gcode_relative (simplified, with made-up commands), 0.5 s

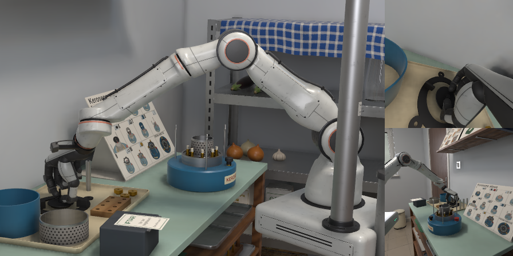R 660 465 18, 5 -1 -100, 100 -6 5, 13, tips 24 42 155, 25 91 156, 9 62 106, -14 57 94, -30 56 84. Base. Camera -789 1433 607, 68 -70 -21, -72 -70 2

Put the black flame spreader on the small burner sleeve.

G91 G1 X0.0 Y-0.2 Z-4.9 A0.1 B-0.4 C0.5 S12.4
